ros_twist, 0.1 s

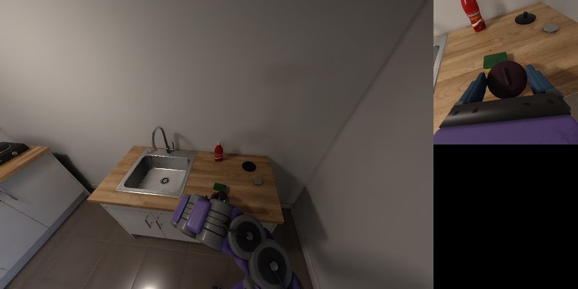R 580 175 113, 84 -17 -52, -20 -98 0, 85. Base. Head 6 39. Camera 59 154 982, 77 8 -63, 10 -99 0

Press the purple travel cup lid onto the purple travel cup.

twist: {linear: {x: 0.019, y: -0.005, z: 0.000}, angular: {x: 0.00, y: 0.00, z: 0.00}}
gripper: {position: 0.073}
cmd_vel: {linear: {x: 0.000, y: 0.000}, angular: {z: 0.00}}
head: {pan: 0.00, tilt: 0.00}
